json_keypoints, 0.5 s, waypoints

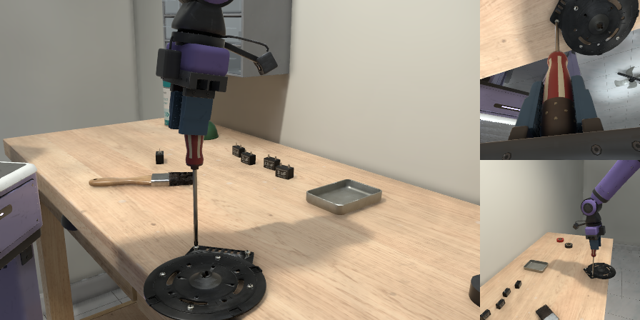R 690 93 200, -12 -10 -99, 59 -81 1, 27. Camera 836 -494 331, -12 95 -29, 99 13 1
{"arm": {"points": [704.9, 105.7, 318.0, 676.2, 112.5, 199.3, 704.2, 74.4, 199.7]}}

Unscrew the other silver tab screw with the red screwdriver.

{"arm": {"points": [691.6, 111.3, 315.0, 676.6, 89.9, 196.4, 713.8, 95.1, 196.7]}}
